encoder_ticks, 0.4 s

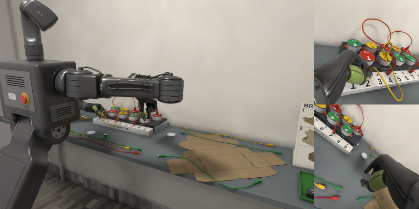R joints 86 71 -92 136 49 -76 69, 411 -256 972, 0 -8 -100, 100 0 0, 9, tips 15 30 124, 15 64 125, 7 43 74, -10 40 66, -21 39 60. L joints 35 46 -47 79 102 -26 14, 582 192 866, 9 -81 -57, -100 -9 -4, 0, tips 18 -38 124, 19 -55 126, 6 -44 65, -10 -42 58, -21 -41 52. Torso joints 428. Base. Camera -523 -866 1339, 83 49 -26, 51 -86 0
3030,2852,999,3590,2606,1181,2836,9,15,30,124,15,64,125,7,43,74,-10,40,66,-21,39,60,2448,2575,1518,2947,3207,1749,2204,0,18,-38,124,19,-55,126,6,-44,65,-10,-42,58,-21,-41,52,428,0,0,2048

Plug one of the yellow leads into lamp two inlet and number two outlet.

3030,2853,999,3591,2606,1181,2837,9,15,30,124,15,64,125,7,43,74,-10,40,65,-21,39,60,2446,2592,1528,2957,3215,1738,2204,12,15,-28,125,14,-66,125,6,-43,73,-10,-41,65,-21,-40,59,428,0,0,2048
